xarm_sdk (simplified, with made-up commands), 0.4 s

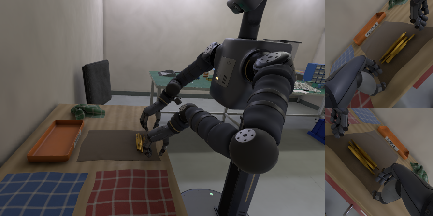R 400 -100 831, 2 0 -100, 97 25 2, 26, tips 15 26 125, 22 68 125, 4 67 125, -12 68 121, -27 70 109. L 403 112 830, 2 -1 -100, -96 26 -2, 26, tips 15 -26 125, 21 -67 125, 4 -67 125, -12 -68 122, -28 -70 109. Base. Camera 529 771 1279, -19 -91 -36, -98 16 9
right.set_servo_cartesian([400.1, -100.3, 830.7, 178.8, 0.1, 104.4])
right.set_gripper_position(234)
right.move_thumb(15.2, 25.9, 124.6)
right.move_index(21.6, 67.6, 125.5)
right.move_middle(3.6, 67.1, 125.2)
right.move_ring(-12.5, 68.0, 121.3)
right.move_little(-27.4, 70.0, 109.4)
left.set_servo_cartesian([403.1, 112.2, 830.0, -178.6, 0.0, -105.3])
left.set_gripper_position(230)
left.move_thumb(15.1, -26.3, 124.7)
left.move_index(21.0, -67.5, 125.3)
left.move_middle(4.1, -67.1, 125.3)
left.move_ring(-12.4, -67.8, 121.7)
left.move_little(-27.6, -70.3, 109.0)
base.move(0.0, 0.0, 0.0)

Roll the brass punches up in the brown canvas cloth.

right.set_servo_cartesian([404.6, -101.0, 819.8, 178.8, 0.1, 104.4])
right.set_gripper_position(233)
right.move_thumb(15.2, 26.5, 124.7)
right.move_index(21.6, 68.1, 125.5)
right.move_little(-27.4, 70.4, 109.4)
left.set_servo_cartesian([409.0, 112.1, 819.9, -178.6, 0.1, -105.3])
left.set_gripper_position(226)
left.move_thumb(15.4, -26.7, 124.9)
left.move_index(20.9, -67.1, 125.3)
left.move_middle(4.1, -67.7, 125.0)
left.move_ring(-12.4, -67.7, 121.8)
left.move_little(-27.5, -70.1, 109.0)
